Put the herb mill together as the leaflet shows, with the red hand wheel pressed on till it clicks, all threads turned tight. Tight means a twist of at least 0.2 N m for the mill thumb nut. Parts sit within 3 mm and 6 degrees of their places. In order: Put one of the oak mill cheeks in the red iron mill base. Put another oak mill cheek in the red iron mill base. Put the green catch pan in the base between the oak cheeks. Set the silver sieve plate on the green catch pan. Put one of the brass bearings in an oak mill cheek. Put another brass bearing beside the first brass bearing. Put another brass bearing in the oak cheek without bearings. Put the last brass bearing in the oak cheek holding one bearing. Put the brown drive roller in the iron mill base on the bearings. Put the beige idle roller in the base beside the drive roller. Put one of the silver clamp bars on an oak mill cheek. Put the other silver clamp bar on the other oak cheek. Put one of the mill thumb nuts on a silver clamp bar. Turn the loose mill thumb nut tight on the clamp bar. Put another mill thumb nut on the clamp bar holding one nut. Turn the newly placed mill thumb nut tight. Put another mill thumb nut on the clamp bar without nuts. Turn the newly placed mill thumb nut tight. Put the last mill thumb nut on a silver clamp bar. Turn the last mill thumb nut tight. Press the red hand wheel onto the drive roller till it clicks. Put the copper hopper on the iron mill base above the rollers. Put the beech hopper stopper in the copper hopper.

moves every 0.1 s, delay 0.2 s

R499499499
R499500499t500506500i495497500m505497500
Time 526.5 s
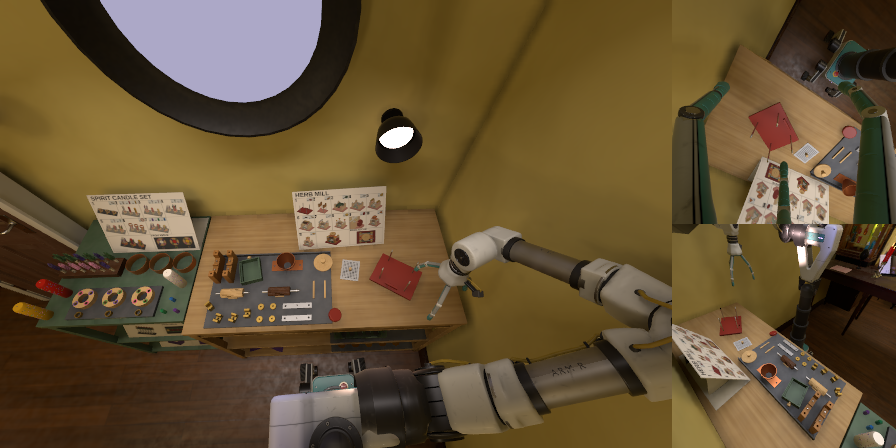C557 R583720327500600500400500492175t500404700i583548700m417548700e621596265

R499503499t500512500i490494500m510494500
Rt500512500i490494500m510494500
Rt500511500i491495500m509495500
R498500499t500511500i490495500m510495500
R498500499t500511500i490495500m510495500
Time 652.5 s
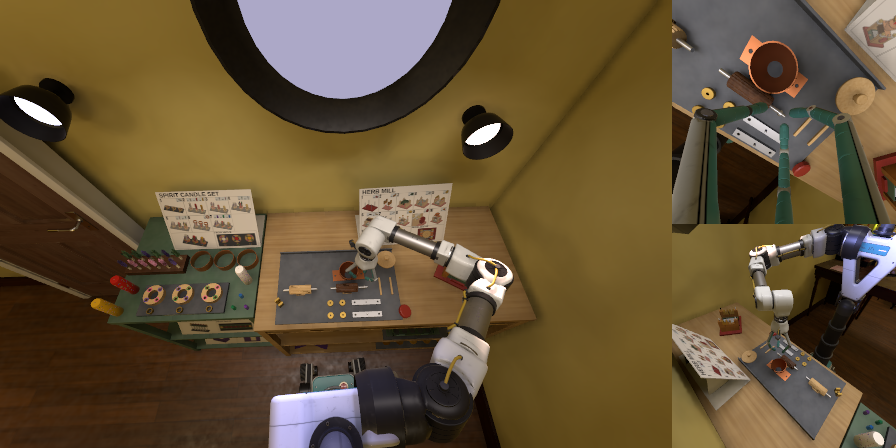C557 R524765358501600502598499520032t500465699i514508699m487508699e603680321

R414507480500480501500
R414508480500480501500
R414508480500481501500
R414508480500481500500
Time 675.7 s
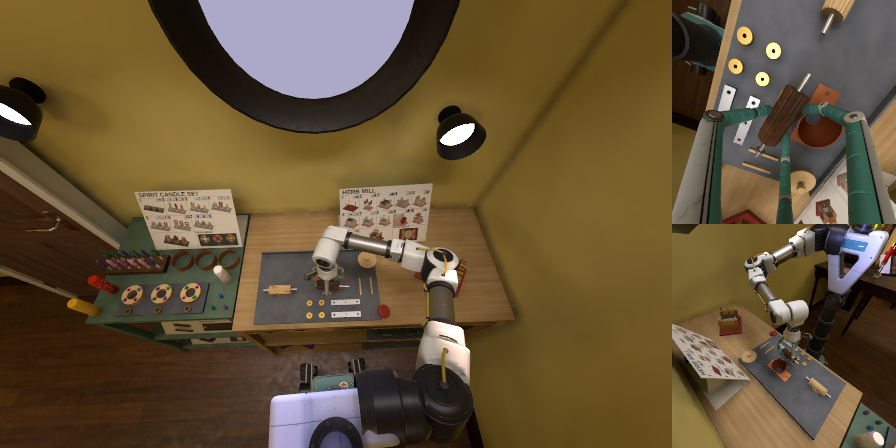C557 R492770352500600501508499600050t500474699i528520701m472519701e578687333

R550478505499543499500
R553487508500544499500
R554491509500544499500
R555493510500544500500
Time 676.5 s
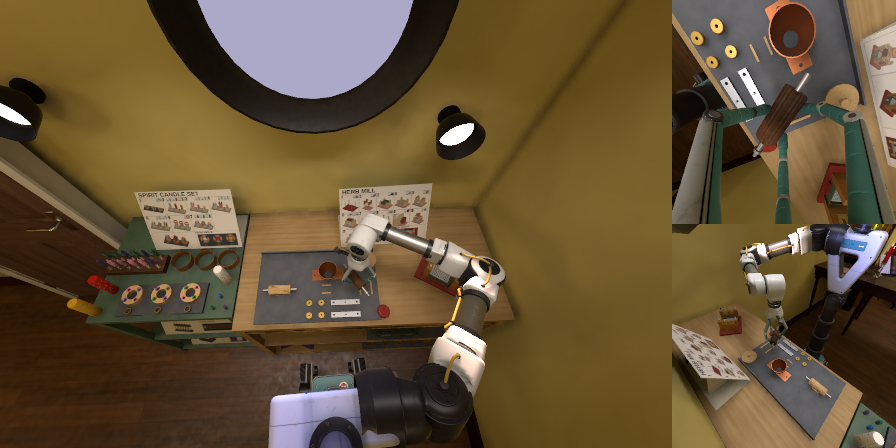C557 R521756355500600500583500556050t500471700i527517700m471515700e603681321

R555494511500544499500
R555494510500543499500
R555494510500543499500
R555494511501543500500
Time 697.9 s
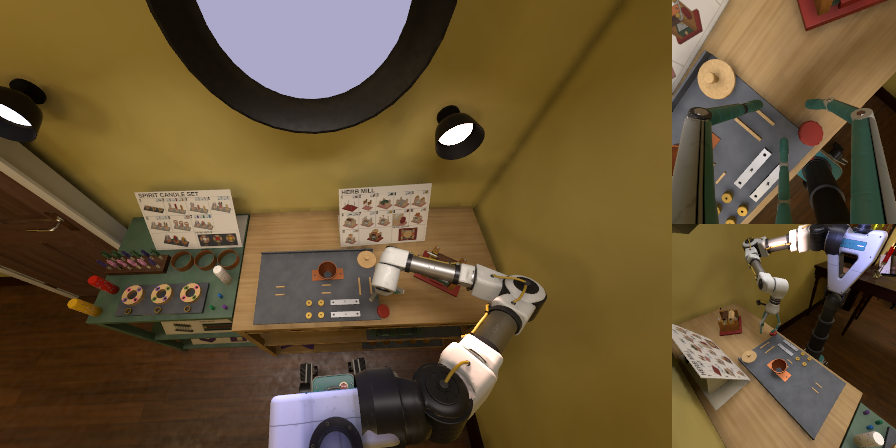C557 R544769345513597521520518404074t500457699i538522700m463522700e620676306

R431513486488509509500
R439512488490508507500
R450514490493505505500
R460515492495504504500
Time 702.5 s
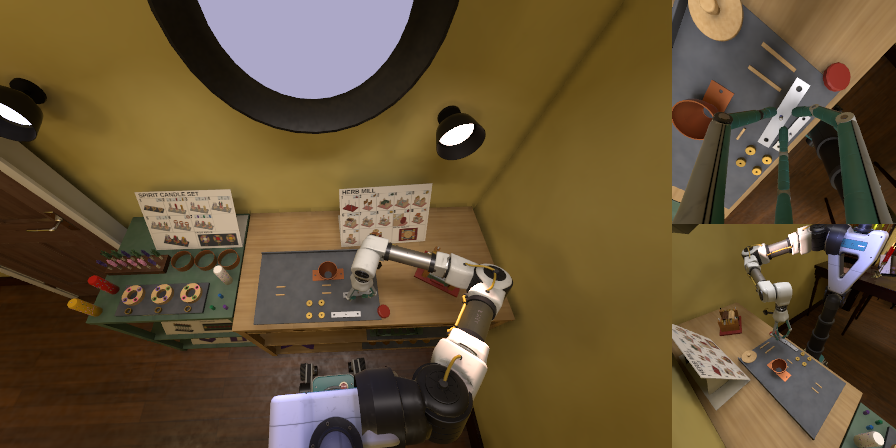C557 R524767341499600500518501402027t500481702i517510699m482510699e609682316

R584483518500479500500
R584483517501480500500
R584483518501480500500
R584483517502480500500
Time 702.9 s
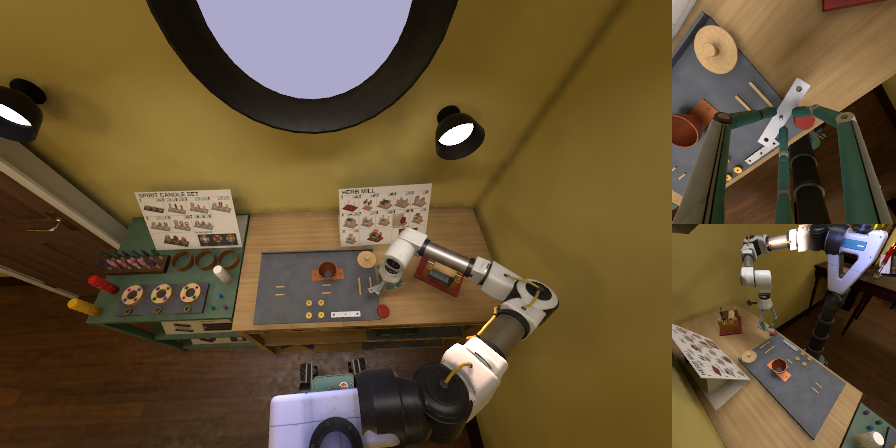C557 R546762346498600501537501407027t500481702i517510699m482510699e625673300

R584483517501479500500
R584483517502479500500
R585482517502479500500
R585483517502479500500
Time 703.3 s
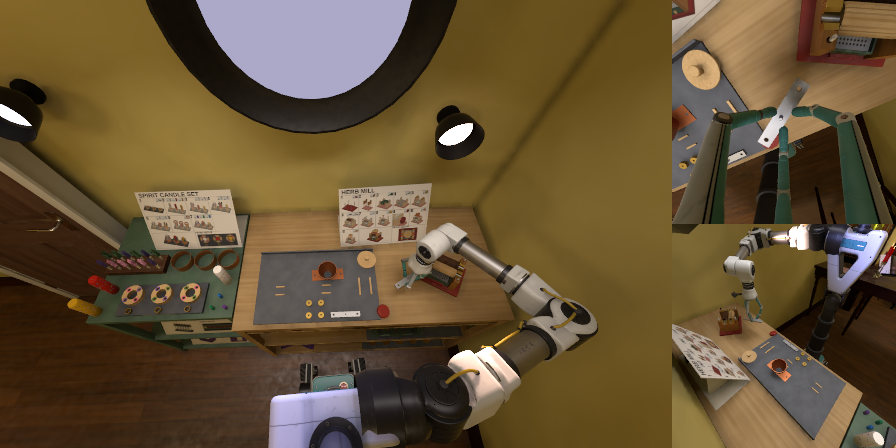C557 R575757352497600501558503418027t500481702i517510699m482510699e634665286

R584483517502479500500
R580483516502480500500
R574485515501482500500
R567489513501485500500
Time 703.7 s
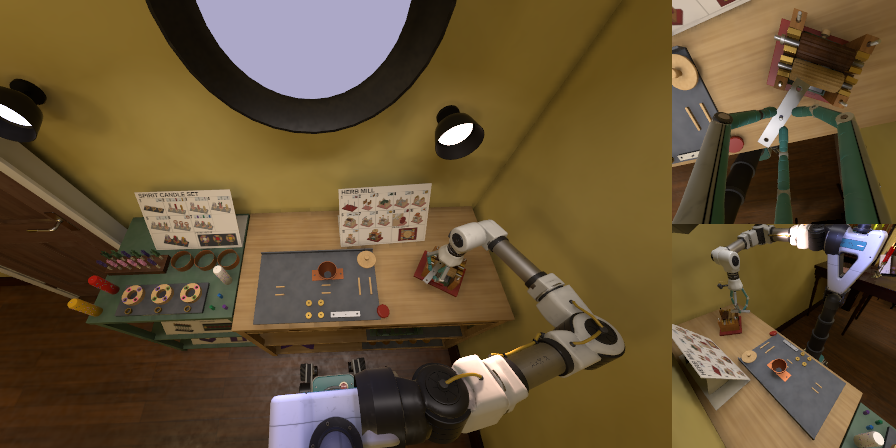C557 R601752358496600502574504433027t500481702i517510699m482510699e637661276

R558494511501488500500
R545505508501492500500
R531515506501494499500e498503508
R518520503
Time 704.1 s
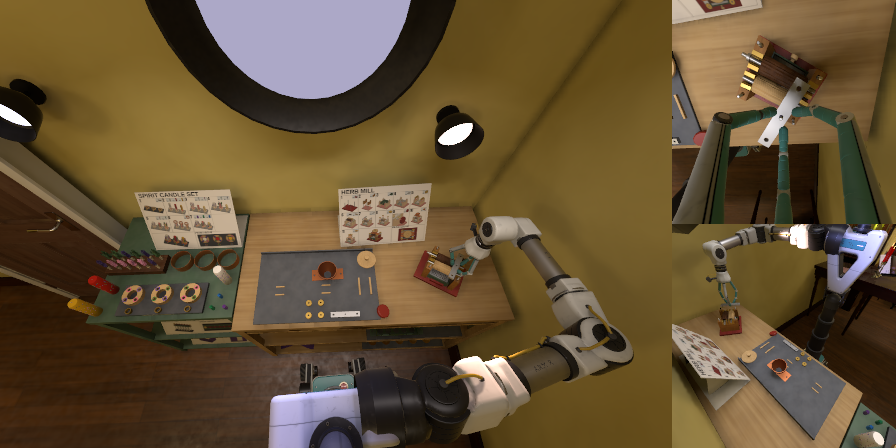C557 R621749362495600502584505446027t500481702i517510699m482510699e638659274

R508519501
R503512500
hold
hold
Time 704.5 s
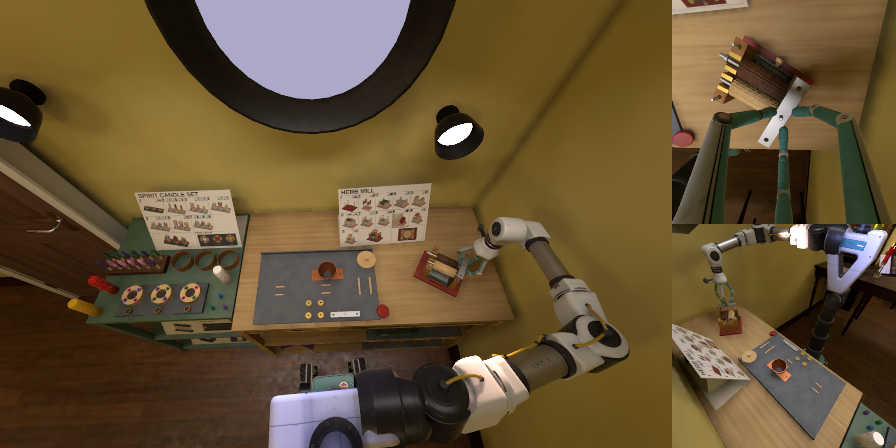C557 R631755364495600502587505452027t500481702i517510699m482510699e637660275

hold
hold
R499499498500500501500
R500501498501500502500
R501503498
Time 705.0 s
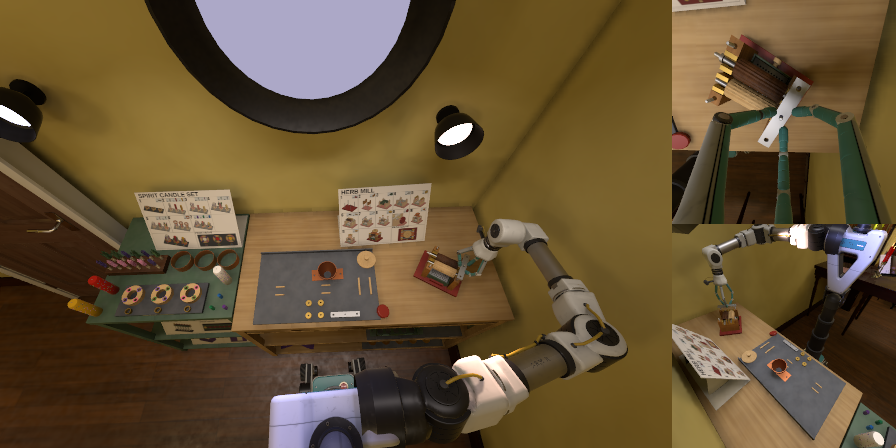C557 R631756365496600502587505452027t500481702i517510699m482510699e637661276

R500505498501500502500
R499506499
R498506499
R498506499
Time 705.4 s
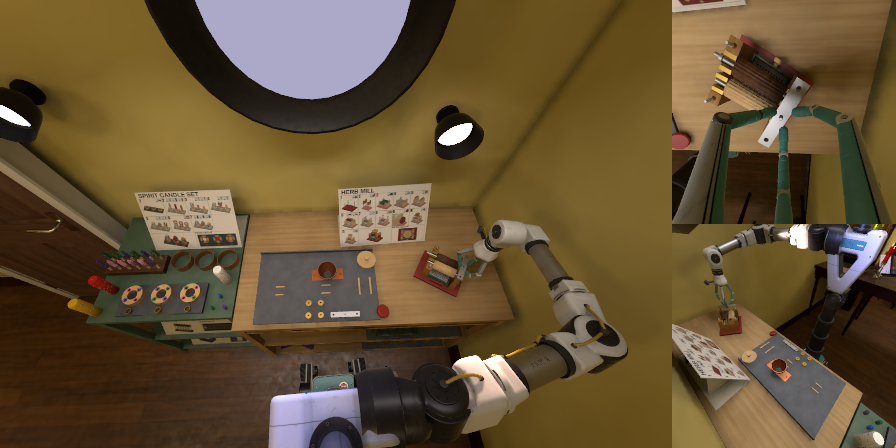C557 R632758364494600503587507452027t500481702i517510699m482510699e637661275

R499506499
R499506499
R499506499
R499506499
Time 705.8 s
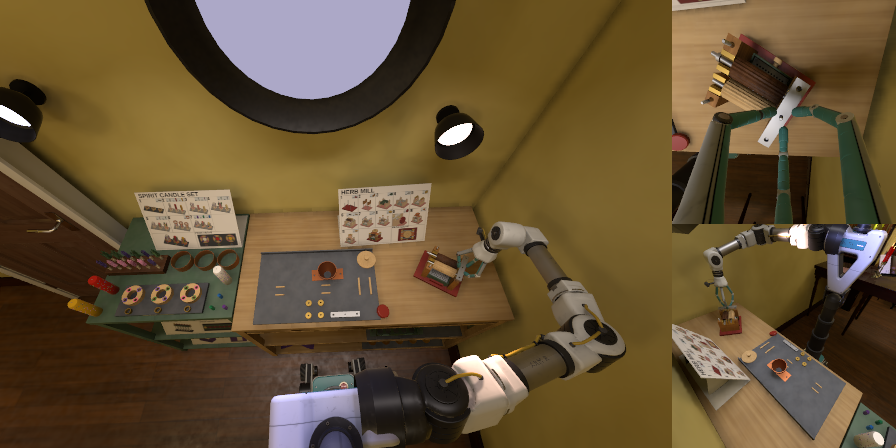C557 R632760364493600503587508452027t500481702i517510699m482510699e637662276

R499506498
R499507498
R498506498
R498504499
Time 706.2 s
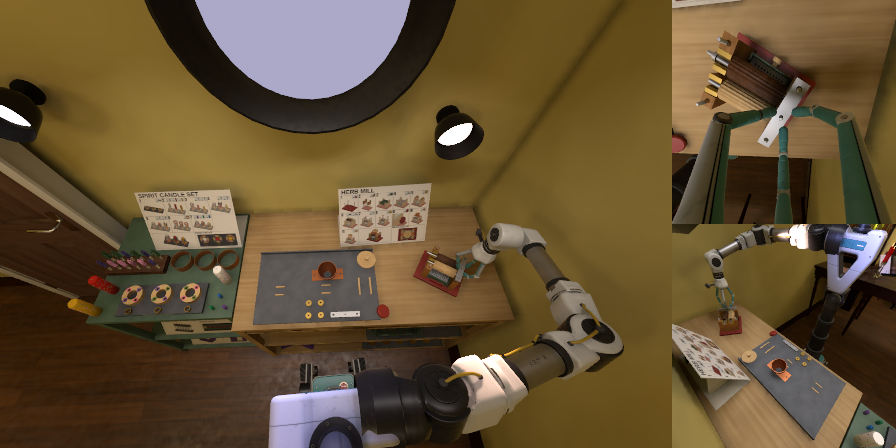C557 R632762365493600503587508452027t500481702i517510699m482510699e637662276

hold
hold
Rt500486500i513507500m489506500
Rt500489499m487508500
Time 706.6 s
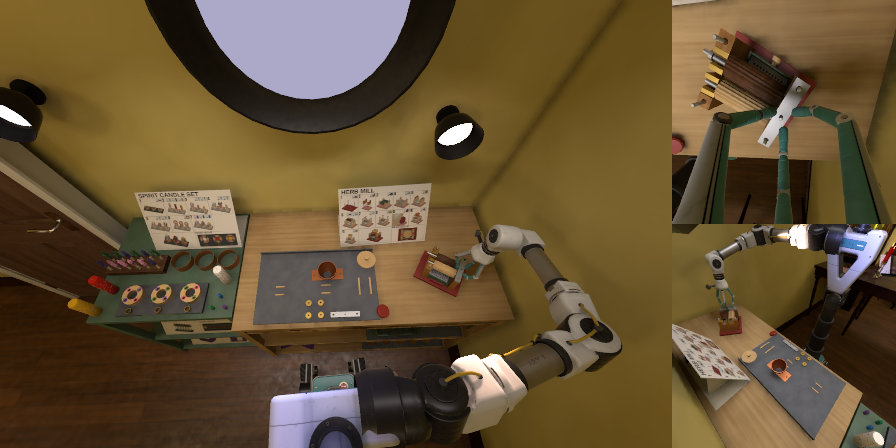C557 R632764365493600503587508452027t500481702i517510699m482510699e637663277

Rt500489499i512508500m487508500
Rt500487499i510507500m490507500
Rt500494499i502502500m499501500
Rt500498499i499499500m502499500
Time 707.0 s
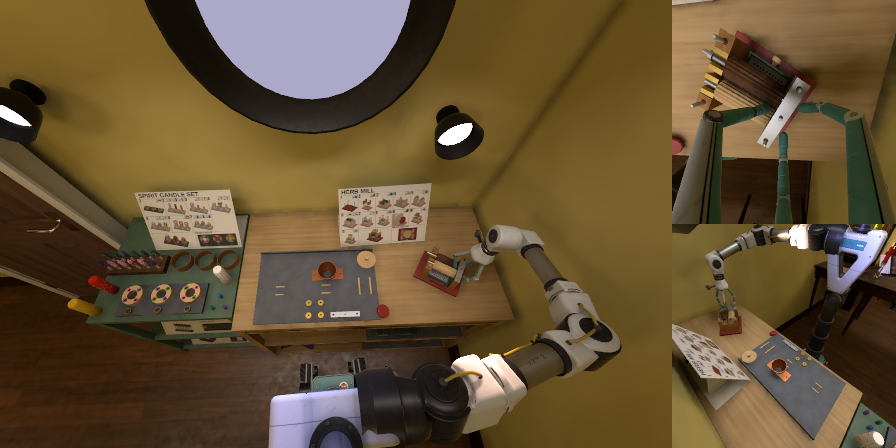C557 R632765364493600503587508452052t500470701i529516699m471516699e636663277

Rt500504500m504498501
Rt500503500i498498501
Ri499499501
hold
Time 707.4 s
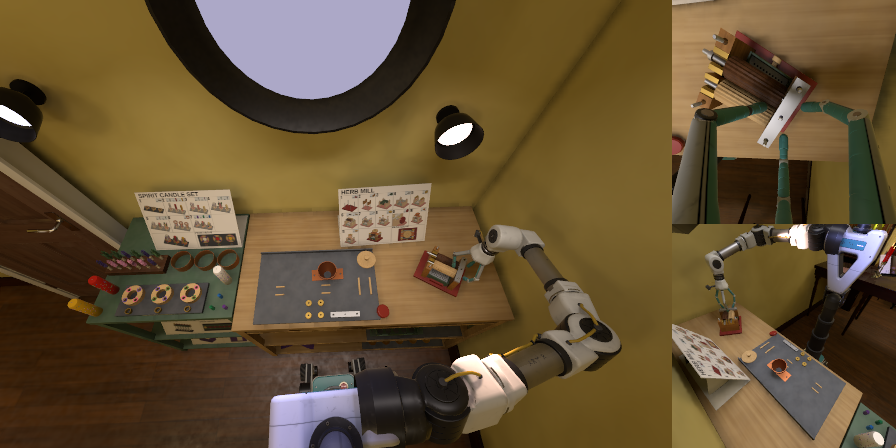C557 R632764365493600503587508452057t500465700i530518699m470517699e636663277

hold
R499490498t500502500i498499500m502499500
R498481498t500505499i494497499m506497499
R491473495500502500500t500502500i498499500m502499500
R480472491499503500500
